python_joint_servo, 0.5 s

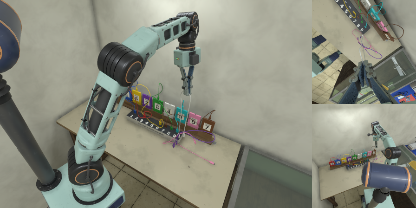R joints 22 21 34 71 -23 96 -68, 514 -50 414, -5 -21 -98, 97 -23 0, 2. Torso joints 347. Base. Camera -70 -405 865, 57 53 -62, 70 -71 3
arm.servo_j([0.392, 0.370, 0.598, 1.243, -0.409, 1.673, -1.185])
arm.gripper.move(0.002)
torso.move(0.347)
base.move(0.000, 0.000, 0.000)

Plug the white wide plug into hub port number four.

arm.servo_j([0.376, 0.379, 0.594, 1.177, -0.417, 1.732, -1.197])
arm.gripper.move(0.000)
